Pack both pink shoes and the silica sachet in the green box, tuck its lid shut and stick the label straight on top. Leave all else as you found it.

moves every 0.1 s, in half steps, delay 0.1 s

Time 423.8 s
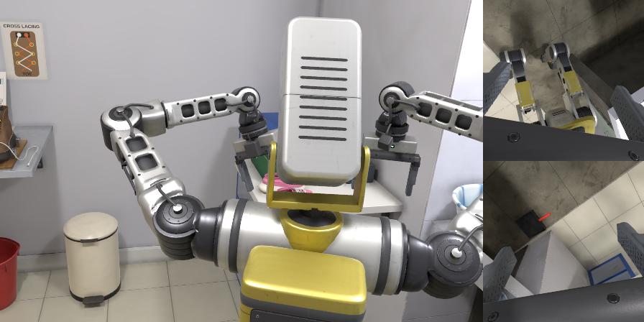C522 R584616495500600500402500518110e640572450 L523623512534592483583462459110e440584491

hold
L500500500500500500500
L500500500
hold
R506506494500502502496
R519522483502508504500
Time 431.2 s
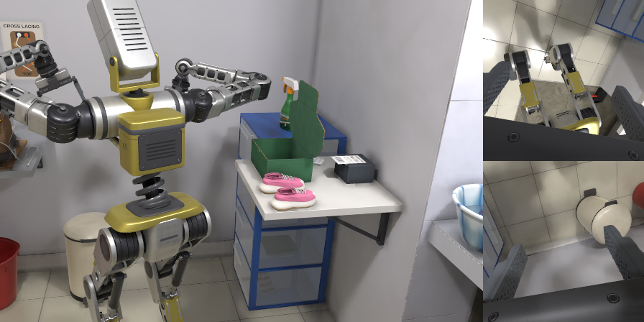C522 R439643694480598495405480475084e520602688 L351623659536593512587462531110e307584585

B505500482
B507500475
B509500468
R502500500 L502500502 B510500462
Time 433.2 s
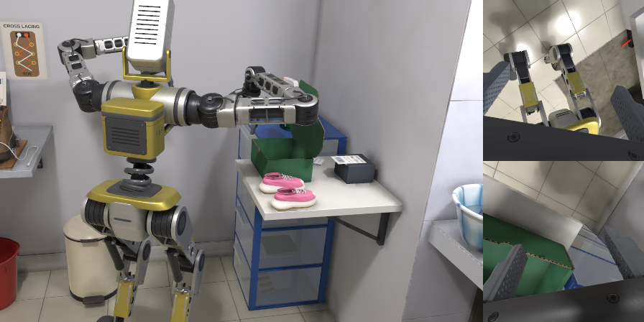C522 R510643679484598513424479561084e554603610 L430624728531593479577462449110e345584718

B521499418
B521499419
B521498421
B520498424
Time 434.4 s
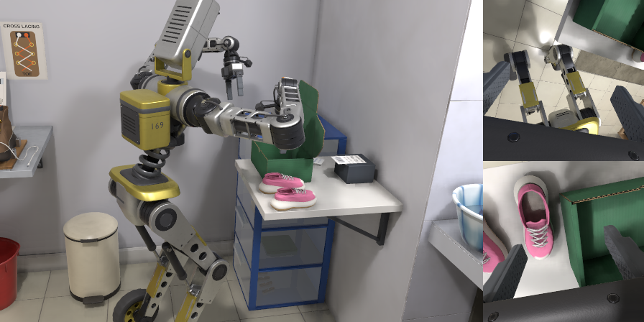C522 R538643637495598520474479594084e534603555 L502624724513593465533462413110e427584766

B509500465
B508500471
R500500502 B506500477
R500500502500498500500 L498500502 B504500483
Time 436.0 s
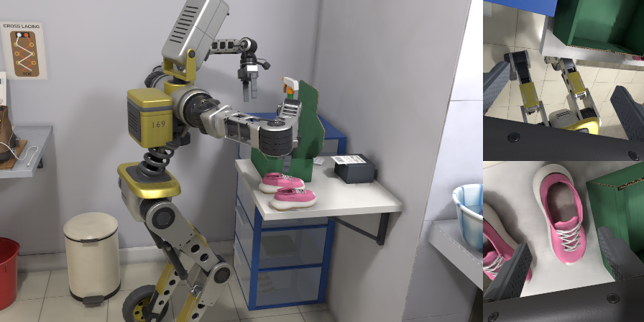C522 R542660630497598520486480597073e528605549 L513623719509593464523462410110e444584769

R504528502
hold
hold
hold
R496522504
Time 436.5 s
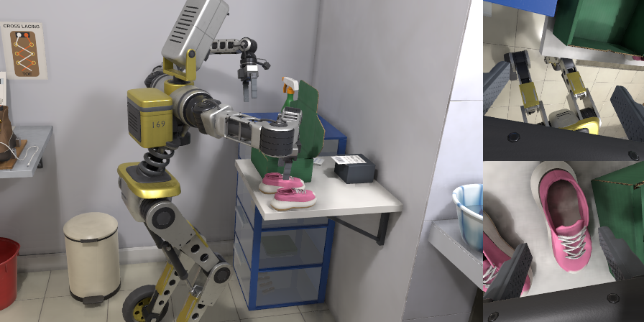C522 R543664630497598520486479597073e528606549 L513623719509593464523462410110e444584769

R495544510500498500500
R497556514500496500500
R497556512
R496544508
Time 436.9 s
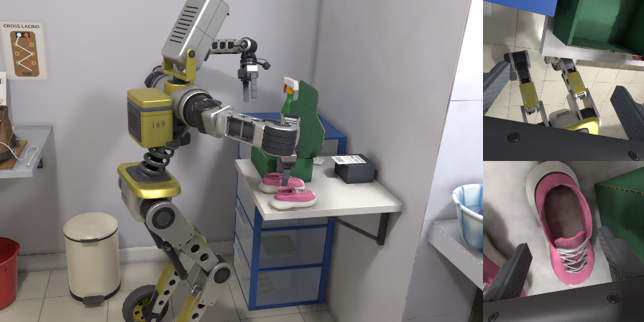C522 R542673632497598520484480597073e531607552 L513623719509593464523462410110e444584769

R498528506e508496510
R500514504
R500504502
hold
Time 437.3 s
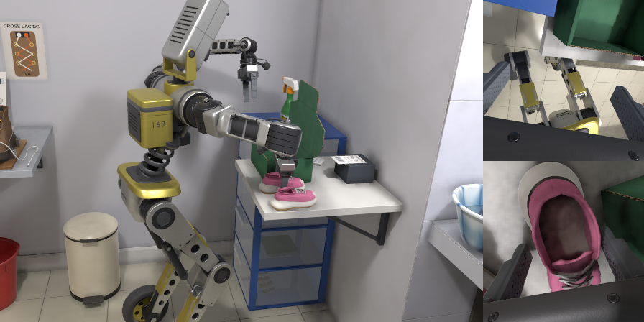C522 R542679634497598520484480597073e533606553 L513624719509593464523462410110e444584769

hold
R500500500500498500460
R500500500500498500460
R500500500500500500460
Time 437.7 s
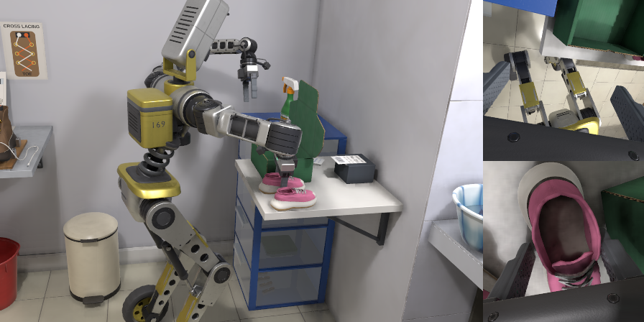C522 R542678634497598520483480596055e533606553 L513623719509593464523462410110e444584769

R500504500500500500490
R500502500502502502490
R502480500502504500490
R502450500502506500490
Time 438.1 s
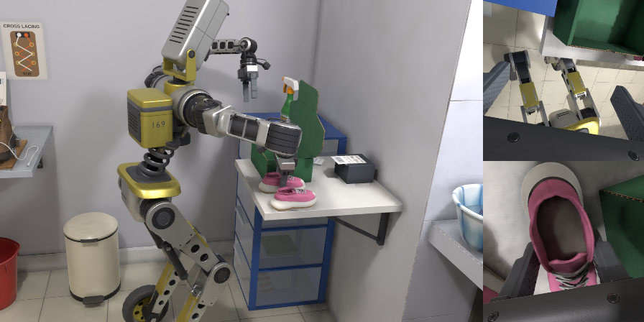C522 R542676633497598520485479597050e532606553 L513624719509593464523462410110e444584769

R500418500500508500500
R500402502500512500500
R503402510500518500500
R505414518500524500500
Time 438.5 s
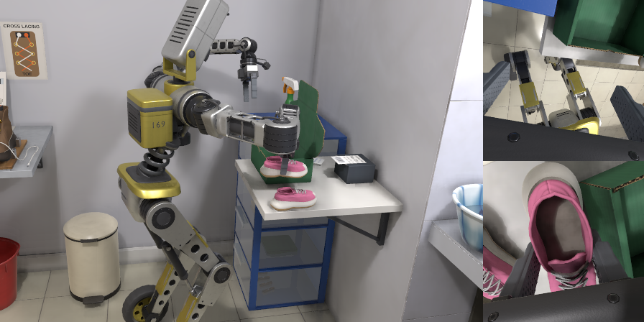C522 R542657634499598521494479598049e531603551 L513623719509593464523462410110e444584769

R508442530500532500500
R508470538500536500500e526466531
R508488542500536500500
R510494542502536500500
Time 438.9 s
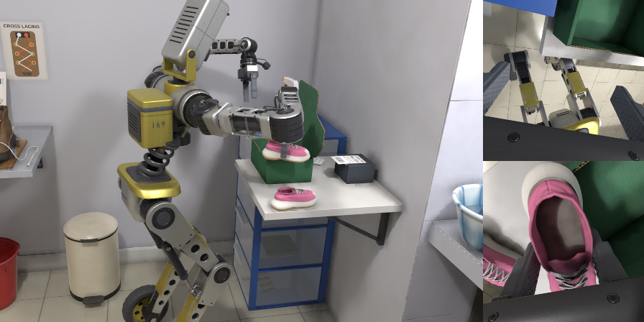C522 R544649642504598520519479596049e536596559 L513623719509593464523462410110e444584769

R510498542502536500500
R510500542502536500500
R510500544500538500500
R510500542500538498500
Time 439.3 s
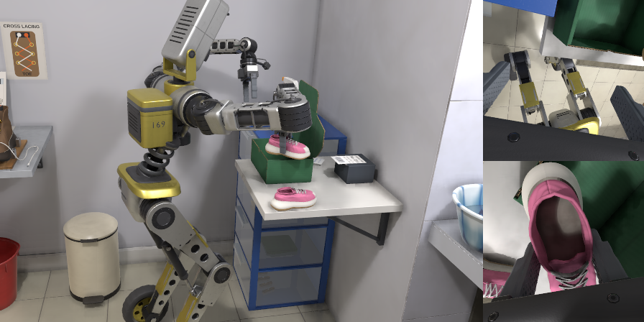C522 R546649651510598519545479587049e542592569 L513623719509593464523462410110e444584769

R510500542502536498500
R510498542502536500500
R508498544502536500500
R508500544500536500500e515478557
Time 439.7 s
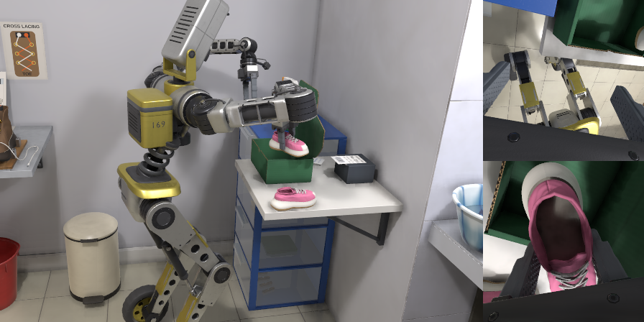C522 R548649660515598516567478571049e546588580 L513623719509593464523462410110e444584769

R510500544500536500500e511476562
R510500546502538498500
R508502548502538498500
R511504550500536500500
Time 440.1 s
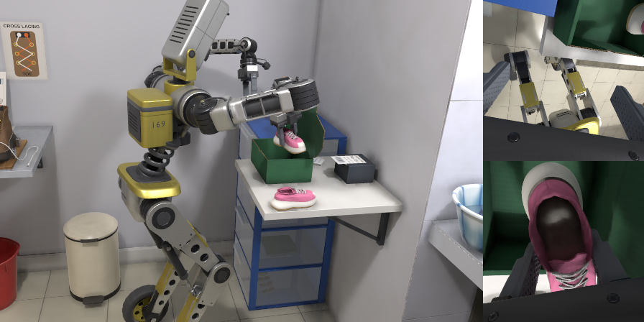C522 R550649670519598511584478549049e549584594 L513623719509593464523462410110e444584769

R511504552500534500500
R509506552502534500500
R508504542502528498500
R506502530500520498500
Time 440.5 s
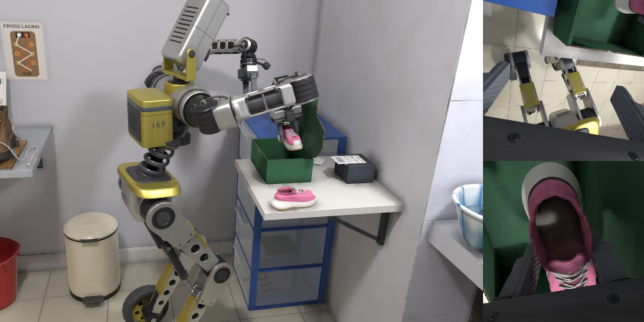C522 R552650681522597506594478527049e549583607 L513624719509593464523462410110e444584769

R503502516500512500500
hold
hold
hold
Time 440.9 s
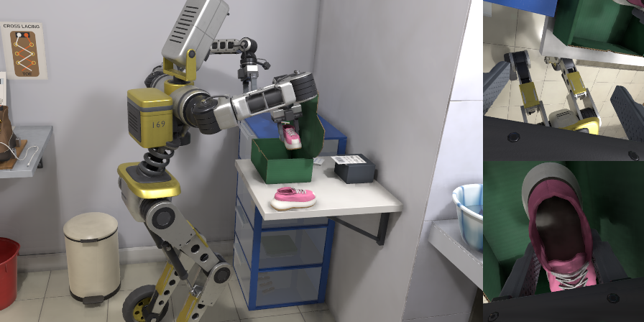C522 R553651683522597505595478521049e549584610 L513623719509593464523462410110e444584769

R504526502
R506556502
R510576501
R510582501e509534514
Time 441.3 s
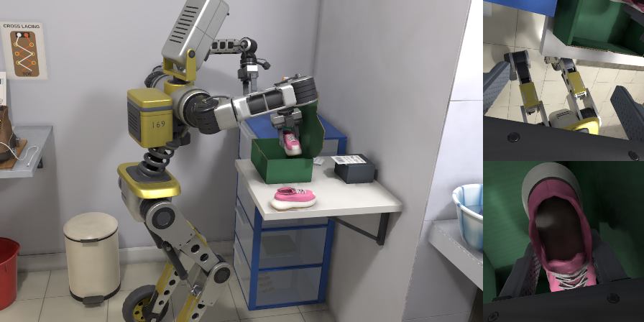C522 R554661683522598505595478522049e551589612 L513623719509593464523462410110e444584769

R508576502
R504562502
R500546500
R500532500500500500511
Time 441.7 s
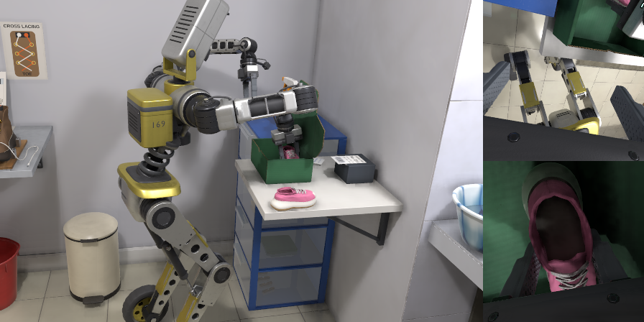C522 R555675684522598505595478522049e552595614 L513623719509593464523462410110e444584769

R500516500
R500506500
hold
hold
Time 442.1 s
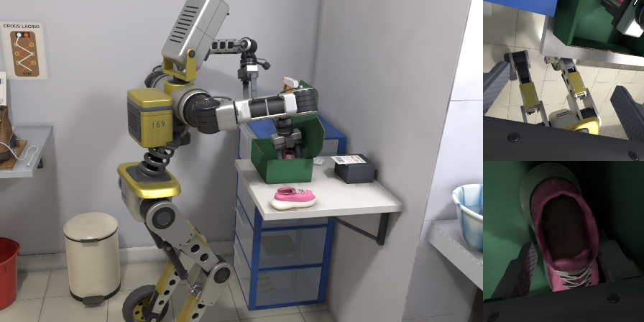C522 R555677684522597505595478522060e552596615 L513623719509593464523462410110e444584769

hold
R492474498
R486446495500498500500
R477422489500494500500
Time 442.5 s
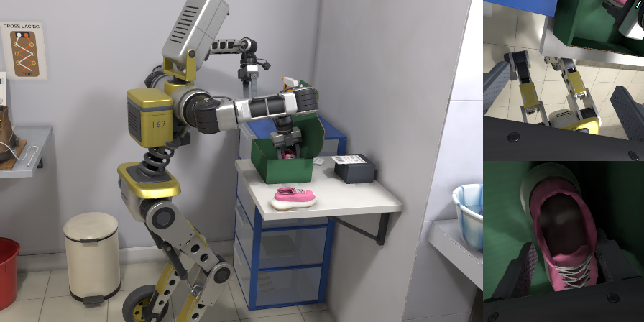C522 R554672683522597505595478522060e552593613 L513624719509593463523462410110e444584769

R471416479500490500500
R468422466498480500500e490454452
R472436451498472500503e489464440
R481458445496466502500e491482432
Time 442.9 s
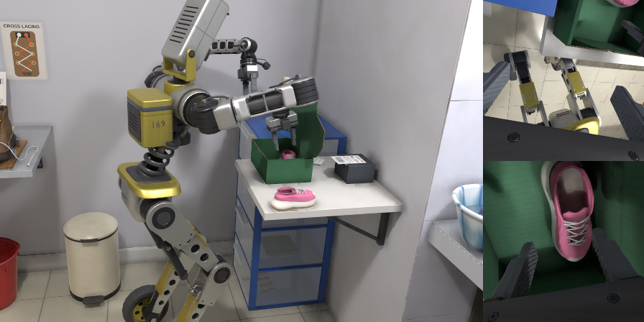C522 R547655676521597508591477535062e550584603 L513623719509593463523462410110e444584769

R493480442494464504503
R501494440494464502500
R503500440494464502500
R503502440494462502500
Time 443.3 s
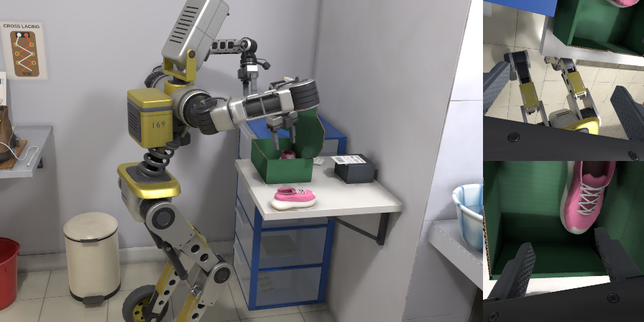C522 R547652663517598509578481560065e548586588 L513623719509593463523462410110e444584769

R503500440494462502504
R503500440494464502500
R503500442494464502500
R503500442494464502500
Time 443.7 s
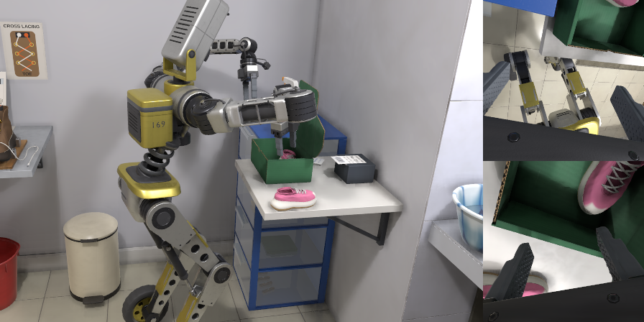C522 R547652650513599510558485580069e544591573 L513623719509593463523462410110e444584769

R503500440494464502505
R503500440494464502500
R503500440496462502500
R503500440496462502500
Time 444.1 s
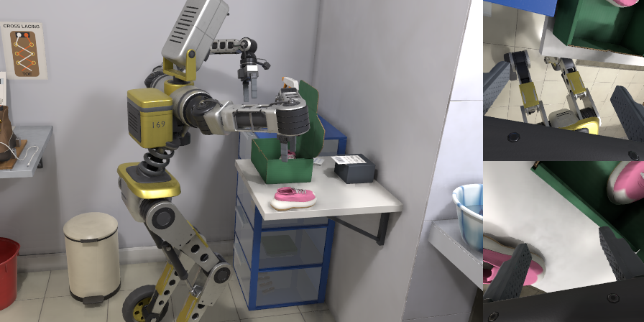C522 R548652637508599510534488593074e537597559 L513623719509593463523462410110e444584769

R503500440494464502504
R503500440494464502500
R503500440494464502500
R503504442494462502500
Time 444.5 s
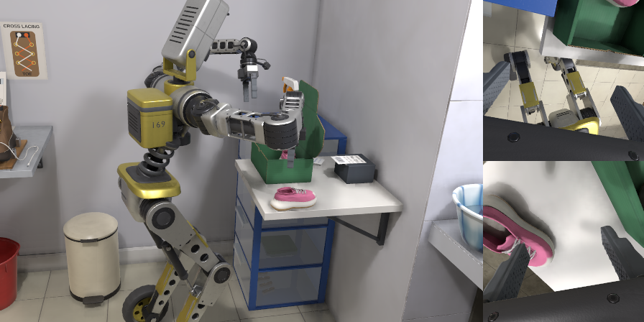C522 R549652623504600508507492599078e528603549 L513623719509593463523462410110e444584769

R503506444494462502503
R503512446494464502500
R503518448494464502500
R506530456494464502500
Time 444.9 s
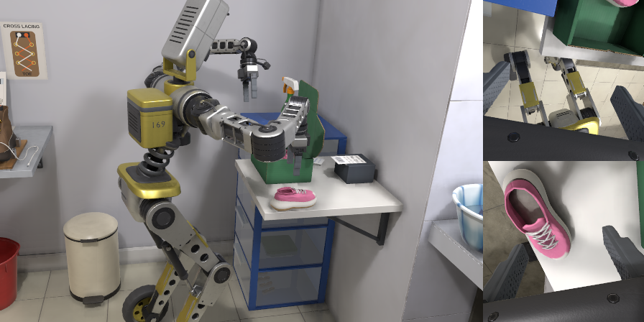C522 R549655611501600505479495598081e520609543 L513623719509593463523462410110e444584769

R506538464494466500500
R505536474496472500500
R503530482496478500500
R501516490498488500500
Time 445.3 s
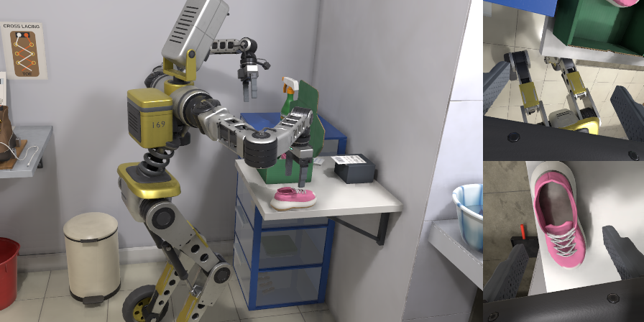C522 R550662605499600502458498591081e517611541 L513623719509593464523462410110e444584769

hold
R500500500
hold
R500504500
R500524500500504500500
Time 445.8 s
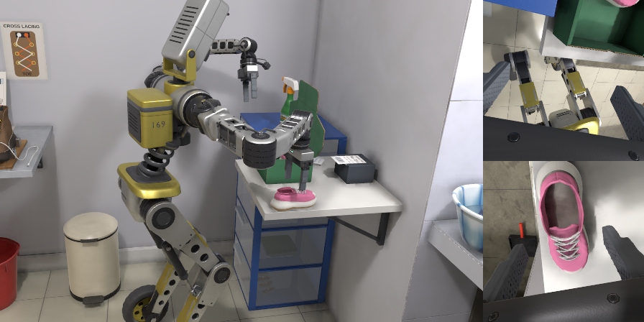C522 R550663605499600502457498590081e516611540 L513623719509593464523462410110e444584769

R498544502500508500500
R498556502500510500500
R498556502500508500500
R500544500
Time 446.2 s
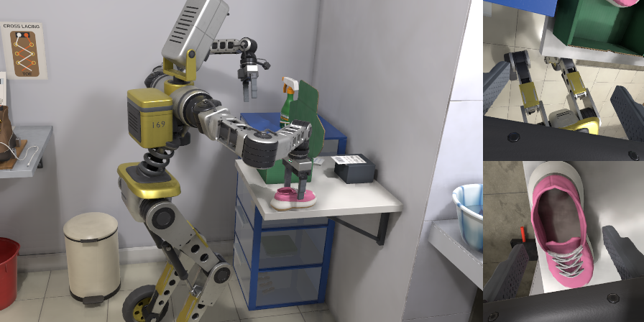C522 R550674605499600501463498593081e517611541 L513623719509593464523462410110e444584769

R500530500
R500516500
hold
hold
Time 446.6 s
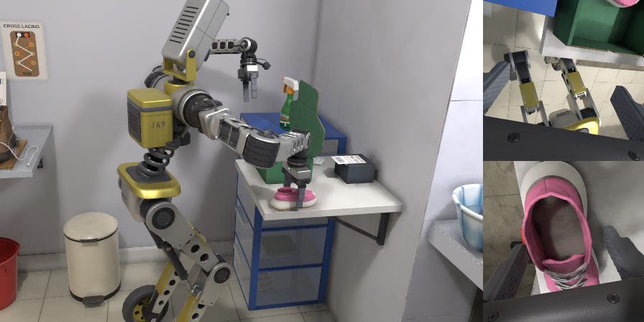C522 R550679605499600501463498593081e518611541 L513623719509593464523462410110e444584769

hold
R500498500500500500460
R500500500500500500460
R500500500500500500460
R500500500500500500460
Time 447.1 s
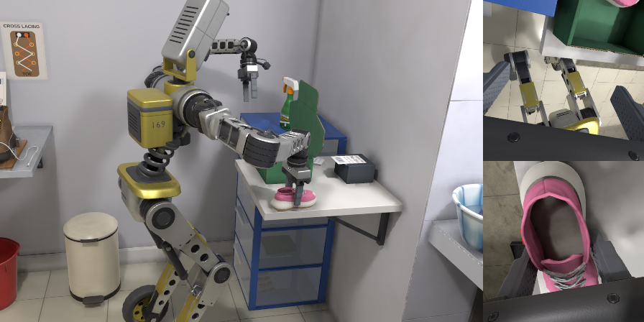C522 R550678605499600502463498593051e518611541 L513623719509593464523462410110e444584769

R500500500500500500490
R500500500500500500490
R500484500500504500490
R500458500500506500500
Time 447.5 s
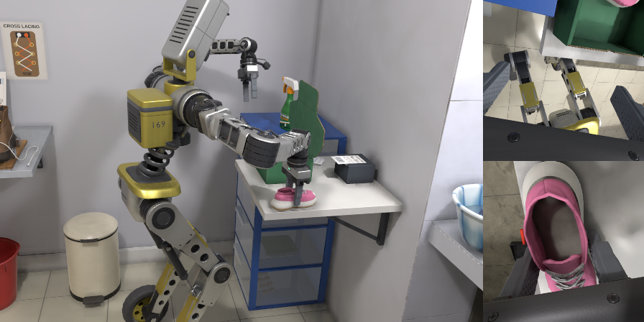C522 R550677605499600502464498593049e517611541 L513623719509593464523462410110e444584769

R500428500500510500500
R500406500500512500500
R498400508500518500500
R497408520498524500500
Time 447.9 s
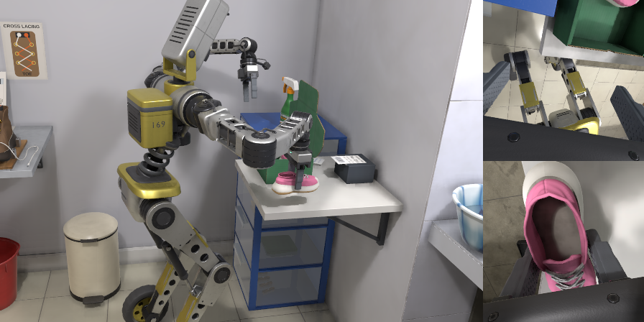C522 R550659606500600502473498596048e517610541 L513623719509593464523462410110e444584769

R496432534498530500500
R494462548500534502500
R493484554500538502500e540468532
R491496557500538500500e540466534
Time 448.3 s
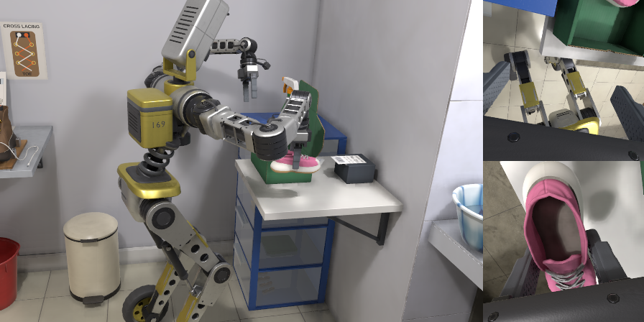C522 R549649615499600501499499600048e526605547 L513623719509593464523462410110e444584769

R493498558502538498500e538466538
R491500559502538500500e538470542
R493500558502538500500e536468544
R493500558500538500500
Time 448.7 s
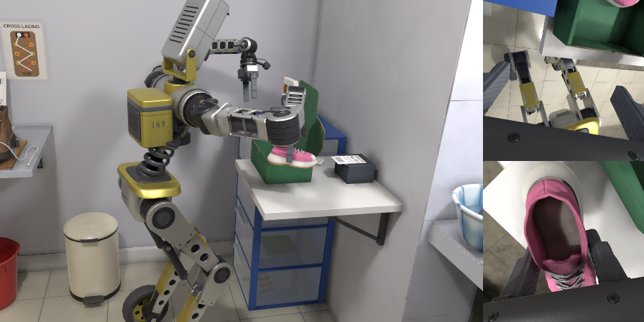C522 R547649628500600501527499596048e534597556 L513624719509593464523462410110e444584769

R491498559500538500500
R491500559502538500500
R491500559502538500500
R491500557500538500500
